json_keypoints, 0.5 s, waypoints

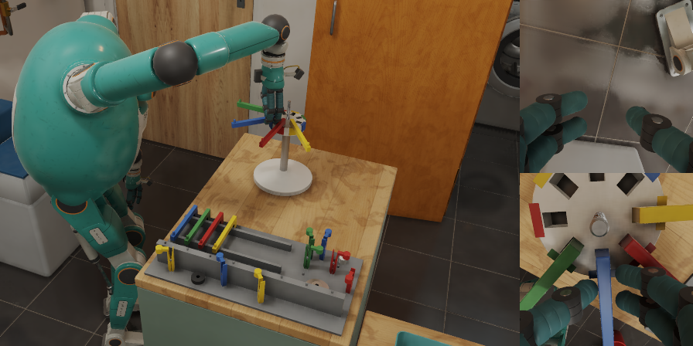R 476 -289 1116, -1 -4 -100, 10 -99 4, 13, tips 0 -15 145, 12 15 146, -12 15 147. L 67 331 372, -7 -6 -100, -36 -93 9, 30, tips 0 24 146, 12 -23 147, -12 -23 147. Base. Camera 174 -1514 1829, 18 79 -58, 98 -19 5
{"right": {"points": [477.0, -284.8, 1236.3, 474.6, -273.0, 1115.7, 477.7, -305.8, 1117.0], "thumb": [0.0, -15.3, 144.8], "index": [11.5, 15.1, 146.3], "middle": [-11.5, 14.5, 146.6]}, "left": {"points": [75.4, 338.6, 491.5, 57.6, 308.0, 374.2, 75.5, 354.1, 369.9], "thumb": [0.0, 24.0, 145.8], "index": [11.5, -22.7, 146.7], "middle": [-11.5, -22.7, 146.7]}, "base": [0.0, 0.0, 0.000]}

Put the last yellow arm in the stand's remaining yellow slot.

{"right": {"points": [447.7, -328.6, 1285.5, 442.8, -314.7, 1165.0, 453.3, -350.0, 1166.1], "thumb": [0.0, -17.2, 144.8], "index": [11.5, 16.4, 146.8], "middle": [-11.5, 16.7, 146.6]}, "left": {"points": [75.4, 338.8, 491.5, 57.5, 307.9, 374.2, 75.7, 354.7, 370.0], "index": [11.5, -22.6, 147.0], "middle": [-11.5, -22.6, 147.0]}}
